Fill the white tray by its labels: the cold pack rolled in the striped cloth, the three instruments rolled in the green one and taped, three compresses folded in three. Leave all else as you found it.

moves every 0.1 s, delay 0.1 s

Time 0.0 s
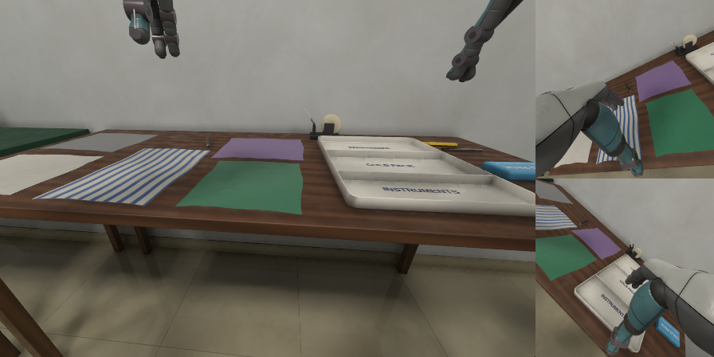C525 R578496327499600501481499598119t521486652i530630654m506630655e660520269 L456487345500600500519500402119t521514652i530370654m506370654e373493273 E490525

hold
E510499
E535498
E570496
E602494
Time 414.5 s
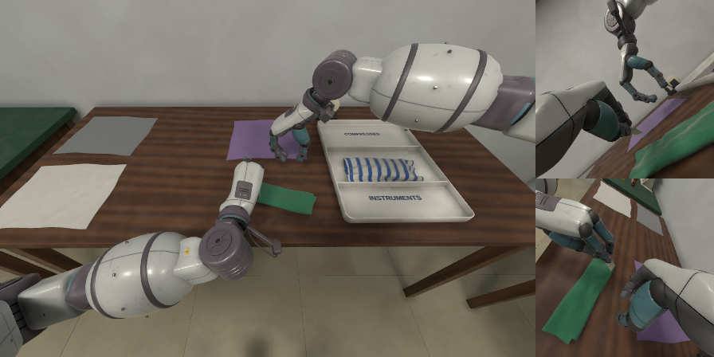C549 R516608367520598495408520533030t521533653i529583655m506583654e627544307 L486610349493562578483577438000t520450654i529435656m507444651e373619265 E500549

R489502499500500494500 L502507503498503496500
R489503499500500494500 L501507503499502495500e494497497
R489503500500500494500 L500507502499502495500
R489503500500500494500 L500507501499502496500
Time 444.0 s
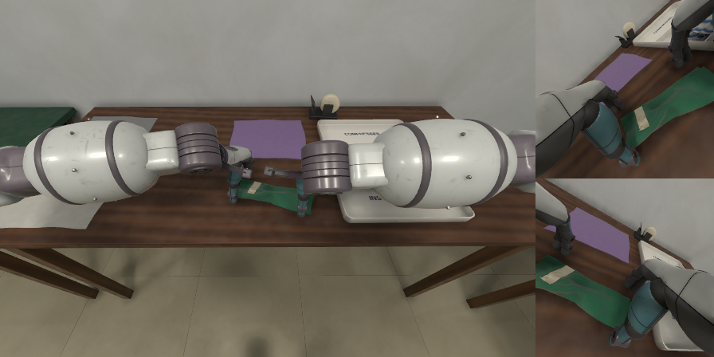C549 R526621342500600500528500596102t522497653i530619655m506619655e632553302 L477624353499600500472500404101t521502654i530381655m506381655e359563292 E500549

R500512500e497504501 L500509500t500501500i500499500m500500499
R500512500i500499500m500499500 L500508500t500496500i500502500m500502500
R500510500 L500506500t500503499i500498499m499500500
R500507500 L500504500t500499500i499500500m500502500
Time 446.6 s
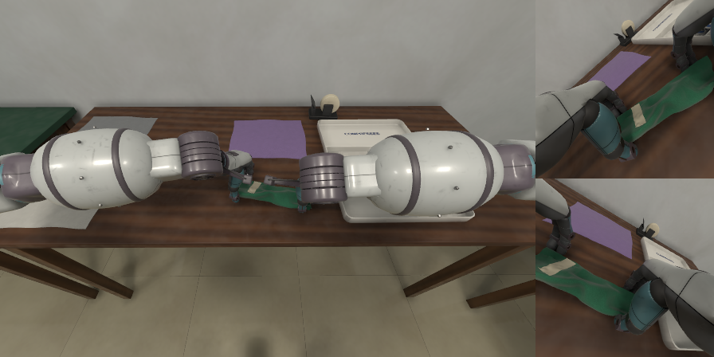C549 R526627342500600500528500596049t523529652i530595654m506601654e632556302 L478628353500600501472501404071t521488653i530396655m506397654e359566291 E500549

Rt499499500i500497500m500493500 Lt500491500i500506500m500502500
Rt499496502i500500501 Lt501482498i500512499m500505499
Rt499496501 Lt501475497i500516499m500508499
Rm500498500 Li500514498m500509499
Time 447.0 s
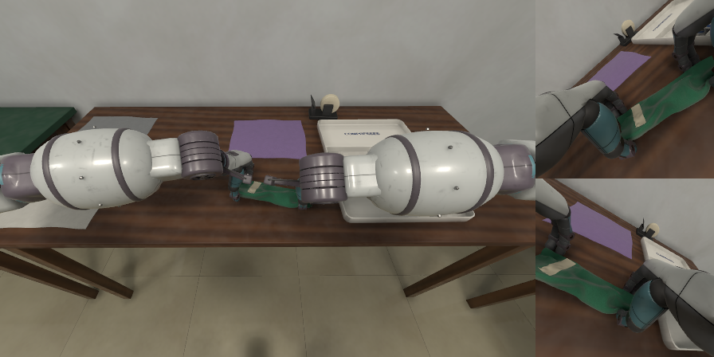C549 R526627342500600500528500596034t522535652i530588654m506591653e632556302 L478628353500600500472500404060t521481653i530401655m506400654e359566292 E500549

Rt500497500m500499501 Lt501485497i500513498m500510499
Rt500494501i500503500m500501501 Lt500495499i500508499m500508500
Rt500491501i500505501m500504501 Lt500501501i500503500
Rt500491500i500506500m500505500 Lt499505502i500500501m500503501
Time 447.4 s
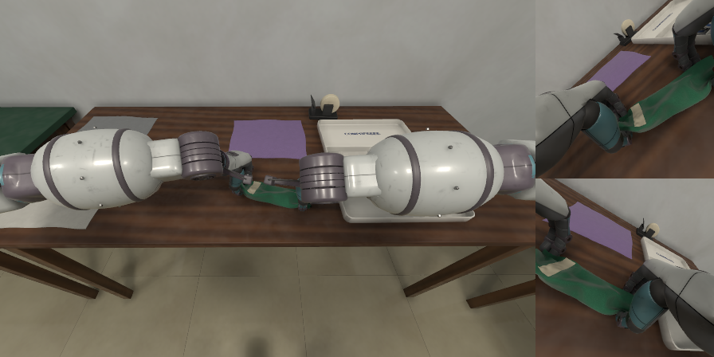C549 R526627342500600500528500596037t522532652i530588654m506589654e632556302 L478628353500600500472500404027t523460650i530416653m506411653e359566291 E500549

Rt500494500 Lt499505502m500502501
Ri500502500 Lt499504501i500499501
Lm500502500
Lt500503501i500499501
Rt500505500i500497500m500497500 Lt500503501m500501500
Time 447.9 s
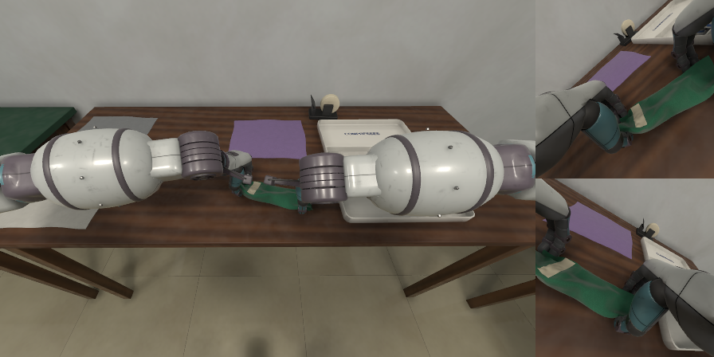C549 R526627342500600500528500596053t521522653i530595655m506595654e632556302 L478628353500600500472500404028t522465652i530417653m506416654e359566292 E500549

Ri500495500m500495500 Lt500504501i500497501m500498500
Rt500505500i500495500 Lt500506501i500495501m500496501
Rt500500501i500499500m500501500 Lt500506501
Rt500509499i500494499m500498500 Lt500506501i500494501
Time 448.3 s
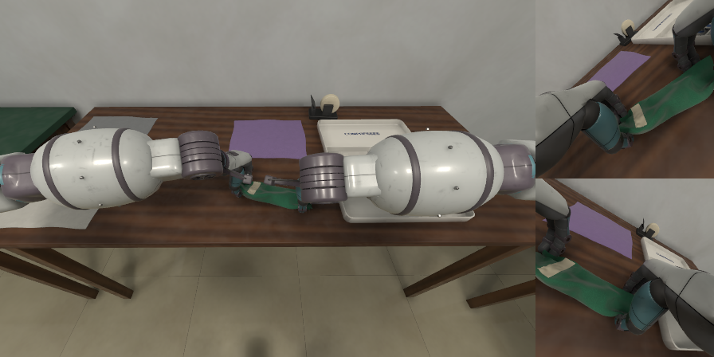C549 R526627342500600500528500596043t522527653i530590655m506590654e632556302 L478628353500600500472500404033t522468653i530416654m506413654e359566292 E500549

Rt501518497i500489498m500495499 Lt500505501m500499500
Rt502523494i500485497m500491498 Lt500505500i500495500
Rt501514497i500490498
Rt501511497i500491498m500493499 Lt500496500i500503500m500504500
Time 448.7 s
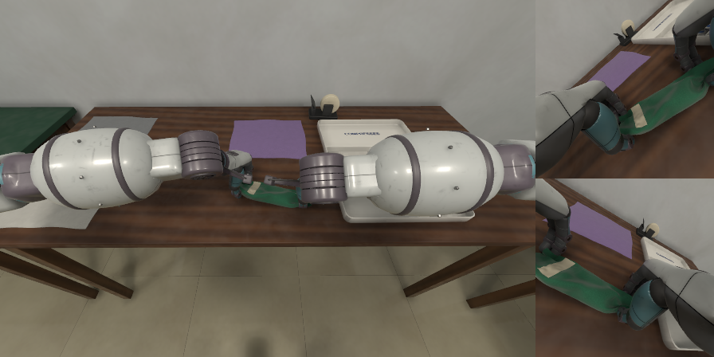C549 R526627342500600500528500596021t522542651i530580653m506586653e632556302 L478628353500600500472500404039t521471653i530413654m506412655e359566292 E500549

Rt500508498i500493498m500494499 Lm500505500
Ri500493499m500494500 Lm500505500
Rt500502500i500497500 Lt500496500i500505500
Rt500497502i500500501m500499501 Lt501491498i500505499m500503499
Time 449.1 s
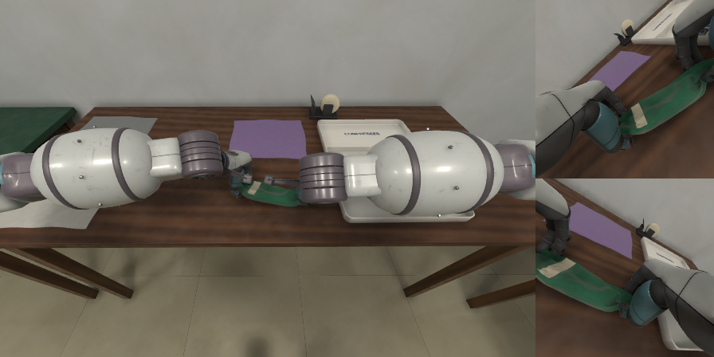C549 R526627342500600500528500596004t523550649i530573652m506578652e632556302 L478628353500600500472500404034t521470654i530415655m506417655e359566292 E500549

Rt499496502i500501501 Lt501482496i500511498m500506498
Rt500503500i500496500m500497500 Lt502476493i500515496m500508497
Rt501512496i500491497m500494498 Lm500507498
Rt501513496i500490497 Lt501488497i500508498m500506499
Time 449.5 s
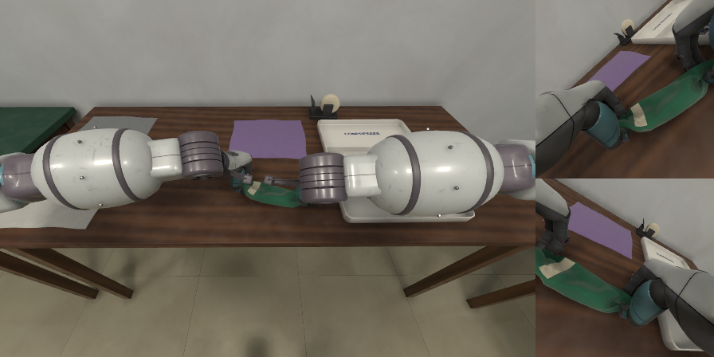C549 R526627342500600500528500596005t522549650i530572653m506576653e632556302 L478628353500600500472500404004t523450649i530427652m506424652e359566291 E500549

Rt501513496i499490497m500495499 Li500505499
Ri499491497 Lt501493498i500507498m500503500
Ri499490496m501495499 Lt501492498i500508498m500504500
Rt501514495i500489496m501494498 Lt501491497i500509497
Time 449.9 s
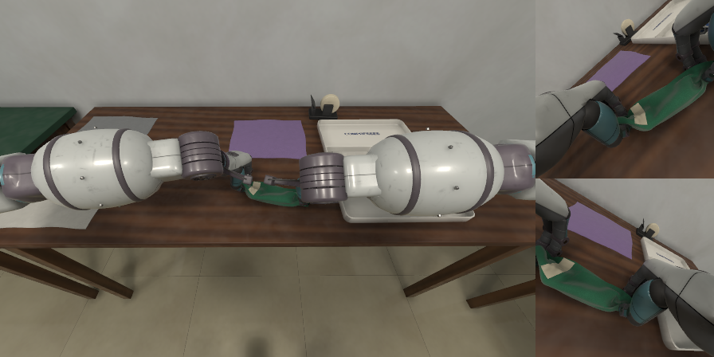C549 R526627342500600500528500596002t522550650i529571653m506574653e632556302 L478628353500600500472500404000t523447649i530428652m506429652e359566292 E500549

Li500510497m500503499
Rm500495499 Lt501490497i499511497m500503500
hold
Ri499489496 Lt501489496
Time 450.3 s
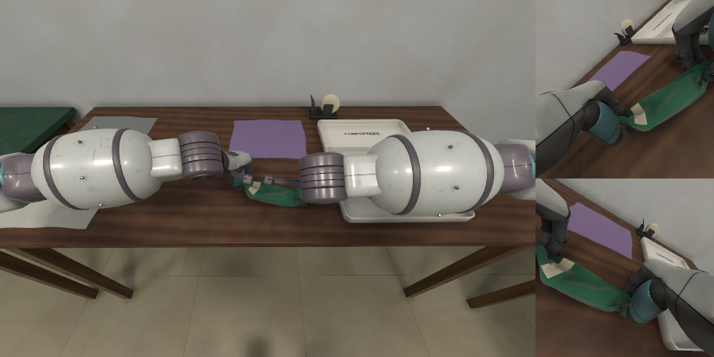C549 R526627342500600500528500596001t522550651i530571653m506573653e632556302 L478628353500600500472500404000t523447650i530428653m506433652e359566292 E500549

Ri499488496m500495498 Lt501487495i500513496m500502499
Rt502515494 Lm500502499
hold
Rm500494498 Lm501502500
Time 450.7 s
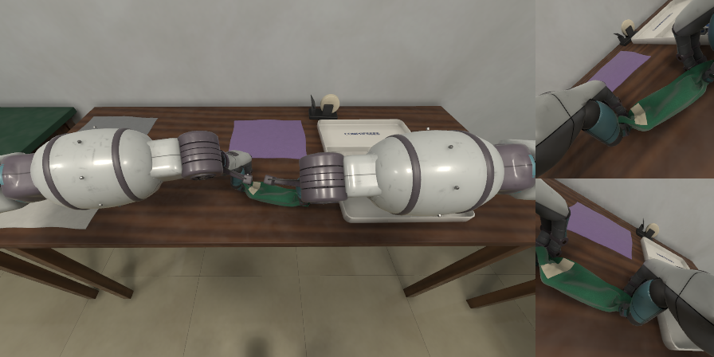C549 R526627342500600500528500596001t522550651i529570653m506572653e632556302 L478628353500600500472500404000t522447650i530429654m506435651e359566292 E500549

L500501500i499513495
R500499500 L500500500t501486495
R500497500i500488496 L501497500m500501500
R499494501t502516494m501495498 L501494500
R499492501 L501492500i500514495
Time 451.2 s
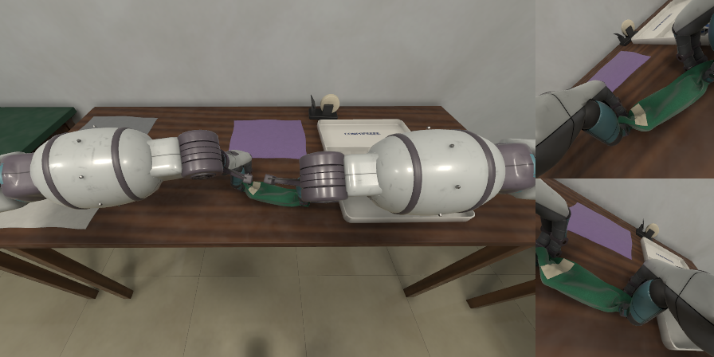C549 R526626342500600500528500596001t522550651i529570653m505572653e632556302 L478627353500600500472500404000t522447650i529428654m507436652e359566292 E500549

R499490500i500488496 L501490499
R499489500m500494498 L501489499m500501499e500493502
R499487500t502517494 L501487500t502486495e498490502
R499486500 L500486500
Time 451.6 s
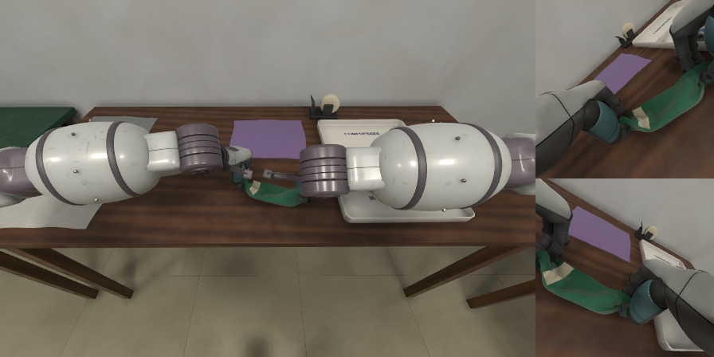C549 R525622342500600500528500596001t522549651i530569654m506571653e632555302 L478623353500600500472500404000t522447650i530428654m506437651e359564292 E500549

R500486500i499488495e501490501 L500485500m500501500
R500486501 L500485500t502486494i499515495
R500487500t502518493i500487495 L500486500
R500489500 L500489500
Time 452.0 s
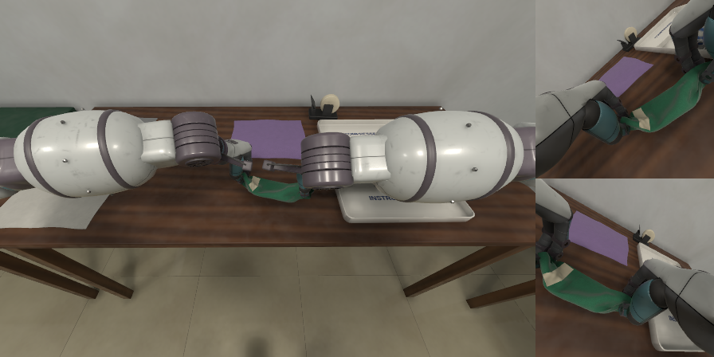C549 R525616342500600500528500596001t522550651i529569654m505571654e632551302 L478617353500600500472500404000t522446651i530428654m506437651e359561293 E500549

R500493500m501494497 L500494500t502485494i499515494m500502500
L500498500
hold
Li499516494
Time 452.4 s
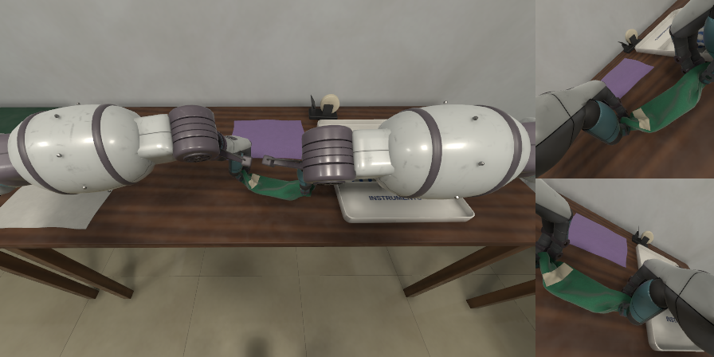C549 R525614342500600500528500596000t523550651i531569654m506571653e632550302 L478615353499600500472500404000t522447651i530428654m506438652e359559293 E500549

hold
R501500500 L501500500t502484494
R505499500 L505499499
R510497500 L510497499
R518495500500499500500 L518495498500499500500
R524494500e522491479 L523494498500498500500
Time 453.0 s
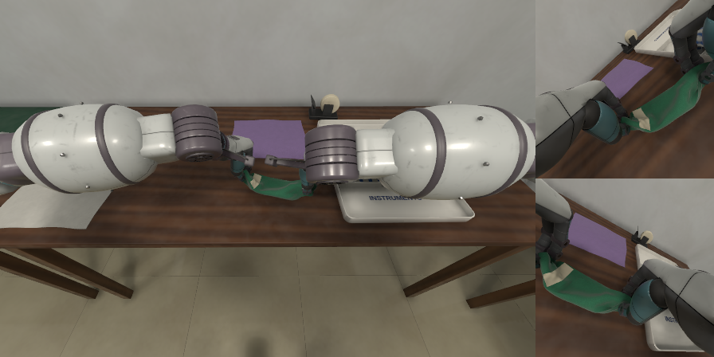C549 R527613342500600500528500596000t523550651i531569654m506571653e634550301 L480614352500600500472500404000t521446651i529428654m506438652e361560295 E500549

R529494500500498500500 L528494497500498500500e522501521
R530494500 L529494498500498500500e524499522
R531496500500498500500 L530496497500498500500m500501499e527501522
R530497500500498500500 L530497497500498500500e528503521
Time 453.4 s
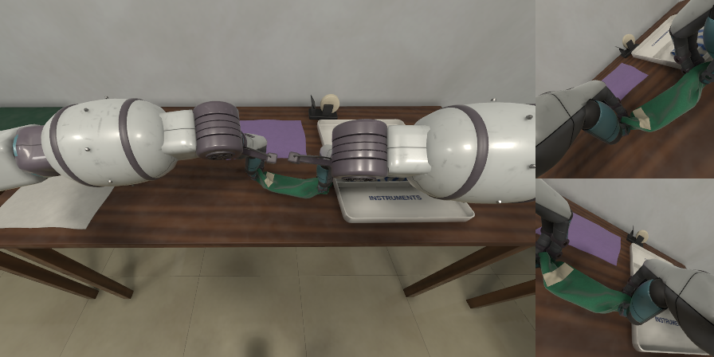C549 R538611342500600500526500597000t523550651i531569654m506571653e643546291 L490612352500600500475500403000t521446651i529428655m506438652e369560303 E500549

R531499500500498500500 L530499496500498500500e531503521
R531499500500498500500 L530499496501498500500
R531499499500497501500 L531499496501498500500
R531499499500497501500 L531499495500497500500
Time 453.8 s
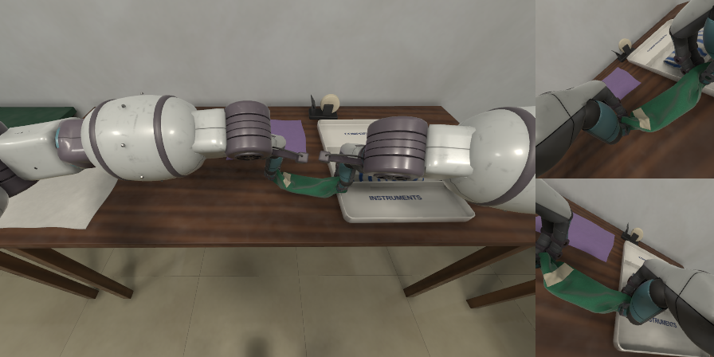C549 R551610342501600500523500597000t523550651i531569654m506571653e653544278 L503611350500600500477500403000t521446651i529428655m506439651e381561311 E500549

R531499499500498500500 L531499495500497500500e534501518
R531499499500498500500 L530499495500498500500
R531499499500498500500 L530499495500498500500
R531499499500497500500 L530500495500497500500
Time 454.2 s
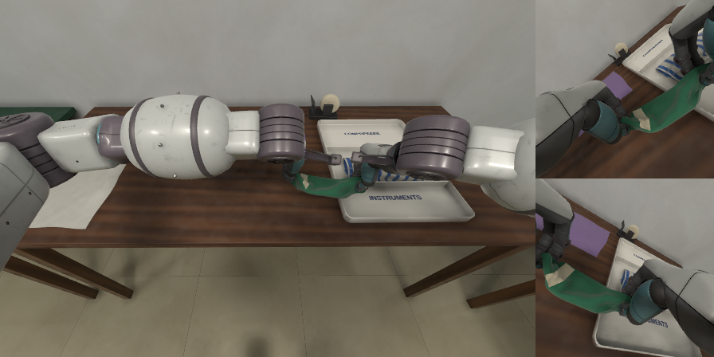C549 R564610342500600500519500598000t523550651i531569654m506571653e661544263 L516611348500600500481500402000t521446651i529428655m506439651e394562319 E500549

R531499499e513495465 L531499495
R531499499501498500500e511494466 L531499495501498500500
R531499500501498500500 L531499495501497500500
R531500500500497501500 L531501494500497500500e536502510
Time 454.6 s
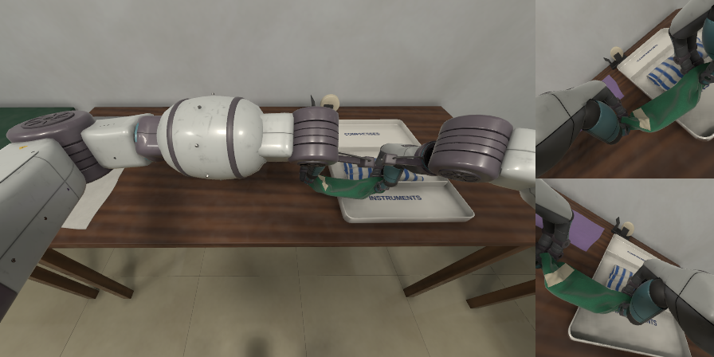C549 R577610342500600500516500599000t523550651i531569654m506571653e667542249 L528611347500600500484500401000t521446651i529428655m506439651e408565324 E500549

R532500500500497501500 L531500495500498500500e535500509
R532499500500498500500 L530499496500498500500e534501507
R532499500500498500500 L531500495500497500500e535502506
R533500500500498500500 L533500495e537501505
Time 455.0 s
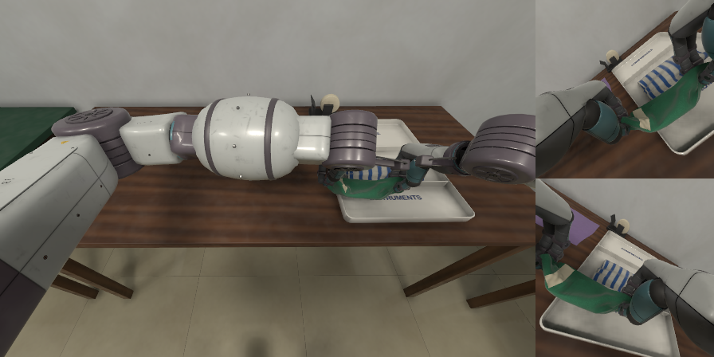C549 R590609342500600500512500599000t523550651i531569654m506571653e670541236 L541611345500600500488500401000t521446651i529428655m506439651e422565328 E500549

R534502500501497500500 L535502495500498500500e539502504
R536502500501497500500 L536503495501497500500e539503503
R536503500 L535504495501497500500e540504501
R534504500500498500500 L533504495500498500500e536503500
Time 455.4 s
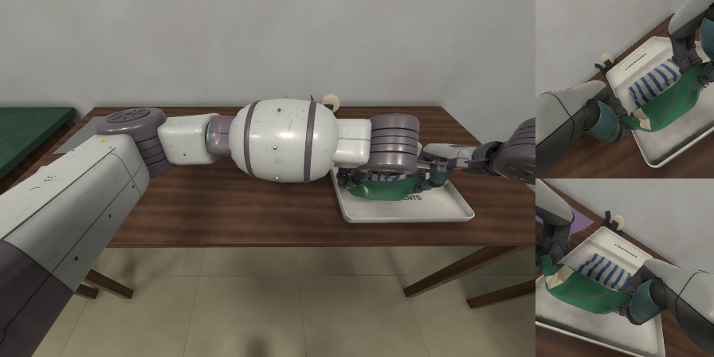C549 R604610342500600500508500600000t523550651i531569654m506571653e671540224 L556611343500600500492500400000t521446651i529428655m506439651e438566330 E500549

R529505500500497500500 L529505496500498500500e532502499
R525507501 L525507497501497500500e527503498
R519512501500498500500 L519512499e520507497
R513519500 L513518499500499499500e511509497
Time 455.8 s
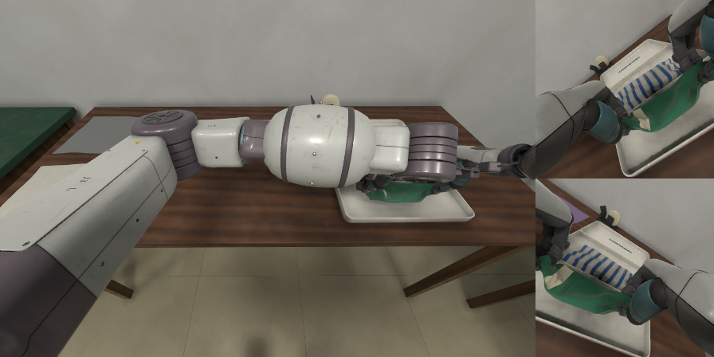C549 R617612342500600500505500600000t523550651i531569654m506571653e672540217 L568614341499600500496500400000t521446651i529428655m506439651e452567329 E500549

R507525500 L507524499
R503525501 L503526500
R501522500 L501522500
R501515500 L500515500
